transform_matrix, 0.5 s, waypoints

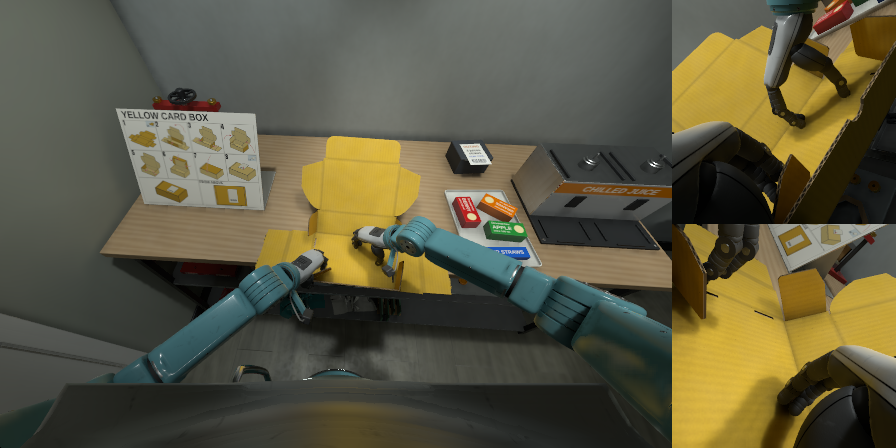R 477 -93 777, 1 0 -100, 73 69 0, 66, tips 15 6 125, 21 87 125, 4 86 125. L 392 54 810, 12 -7 -99, -86 48 -14, 36, tips 15 -21 124, 21 -72 125, 4 -72 125. Base. Head 0 54. Camera 115 0 1431, 58 0 -81, 0 -100 0
right matrix: -0.688 0.726 0.007 0.477 0.726 0.688 -0.001 -0.093 -0.005 0.005 -1.000 0.777; gripper: 0.066; thumb: 0.015 0.006 0.125; index: 0.021 0.087 0.125; middle: 0.004 0.086 0.125
left matrix: -0.488 -0.864 0.124 0.392 -0.873 0.483 -0.070 0.054 0.000 -0.143 -0.990 0.810; gripper: 0.036; thumb: 0.015 -0.021 0.124; index: 0.021 -0.072 0.125; middle: 0.004 -0.072 0.125
base: 0.000 0.000 0.000
head: 0.000 0.950

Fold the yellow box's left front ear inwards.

right matrix: -0.688 0.725 -0.012 0.474 0.726 0.688 -0.013 -0.096 -0.001 -0.018 -1.000 0.766; gripper: 0.068; thumb: 0.015 0.007 0.124; index: 0.021 0.084 0.125; middle: 0.004 0.089 0.126
left matrix: -0.837 -0.542 0.075 0.397 -0.547 0.829 -0.120 0.048 0.003 -0.142 -0.990 0.835; gripper: 0.037; index: 0.021 -0.073 0.125; middle: 0.004 -0.072 0.126
